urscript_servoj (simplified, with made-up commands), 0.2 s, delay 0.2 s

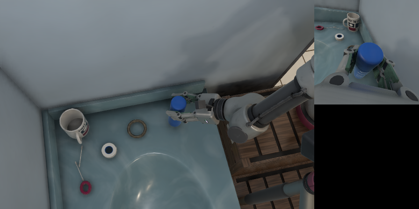R joints -99 19 133 60 -37 151, 341 433 156, 41 72 -57, 87 -49 0, 48. Camera 13 585 1122, 34 -9 -94, -21 -98 2
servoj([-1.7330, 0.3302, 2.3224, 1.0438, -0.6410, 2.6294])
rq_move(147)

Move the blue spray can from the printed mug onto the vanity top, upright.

servoj([-1.7376, 0.3449, 2.3265, 1.0294, -0.6516, 2.6528])
rq_move(180)
